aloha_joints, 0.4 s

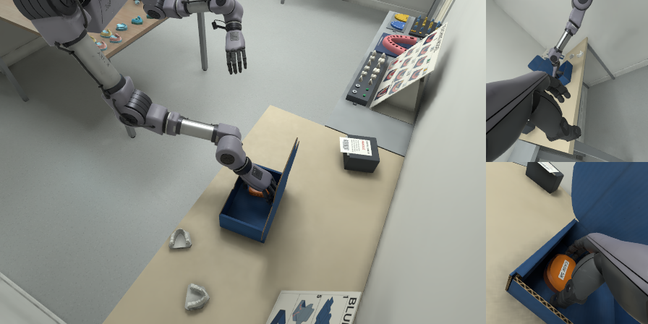R joints 13 -3 67 -9 -43 9, 553 -250 23, 0 0 -100, 100 -9 0, 81, tips 15 -1 124, 25 95 125, 5 95 125, -15 95 122, -38 94 107. L joints -8 29 117 75 -79 -70, 379 227 175, 17 -23 -96, -11 96 -25, 59, tips 15 -9 124, 24 -83 125, 5 -84 125, -14 -84 122, -36 -85 109. Torso joints 651. Base. Camera 560 -852 944, -7 61 -79, 99 15 3
[-0.141, 0.507, 2.050, 1.306, -1.378, -1.214, 0.61, 0.015, -0.009, 0.124, 0.024, -0.083, 0.125, 0.005, -0.084, 0.125, -0.014, -0.084, 0.122, -0.036, -0.085, 0.109, 0.224, -0.061, 1.171, -0.160, -0.753, 0.164, 0.85, 0.015, -0.001, 0.124, 0.025, 0.095, 0.125, 0.005, 0.095, 0.125, -0.015, 0.095, 0.122, -0.038, 0.094, 0.107, 0.651, 0.000, 0.000, 0.000]

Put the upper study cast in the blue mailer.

[-0.142, 0.507, 2.050, 1.306, -1.378, -1.214, 0.62, 0.015, -0.009, 0.124, 0.024, -0.083, 0.125, 0.005, -0.084, 0.125, -0.015, -0.084, 0.122, -0.036, -0.084, 0.109, 0.181, -0.069, 1.437, -0.159, -0.976, 0.152, 0.85, 0.015, -0.002, 0.124, 0.025, 0.095, 0.125, 0.005, 0.095, 0.125, -0.015, 0.096, 0.122, -0.038, 0.094, 0.107, 0.651, 0.000, 0.000, 0.000]
